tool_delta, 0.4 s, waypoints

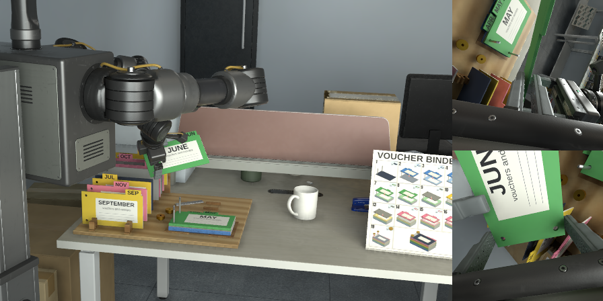R -211 525 1776, -12 70 71, 35 69 -63, 104. L -181 488 1831, 35 69 -63, 12 -70 -71, 11. Base. Camera 1489, 1 27 96, 100 -3 0

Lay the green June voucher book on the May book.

R500500500500500500491 L500500491500500500503 B500500500
